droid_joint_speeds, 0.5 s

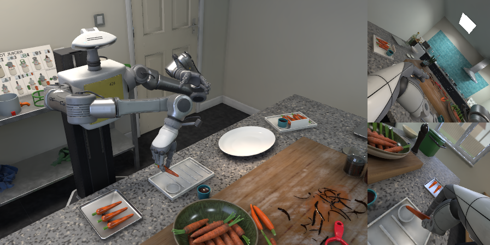R joints 101 37 -85 84 86 -116 144, 708 -142 81, -2 0 -100, 14 -99 0, 2, tips 17 38 134, 17 64 135, 7 49 68, -11 47 60. L joints 31 58 16 144 -132 79 -52, 520 215 236, 64 -77 -8, -77 -64 5, 104, tips 9 10 133, 25 -112 135, 6 -113 135, -11 -113 131. Torso joints 586. Base. Camera 1385 -763 777, -60 63 -49, 72 69 1

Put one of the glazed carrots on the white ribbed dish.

[0.17, -0.33, -0.36, -0.48, 0.36, 0.15, 0.18, 1.00, 0.000, 0.000, 0.000, 0.000, 0.000, 0.000, 0.000, 0.000, 0.000, 0.000, 0.000, 0.000, 0.01, 0.00, 0.00, 0.00, 0.00, 0.01, 0.01, 0.00, 0.000, 0.000, 0.000, 0.000, 0.000, 0.000, 0.000, 0.000, 0.000, 0.000, 0.000, 0.000, -0.002, 0.000, 0.000, 0.000]
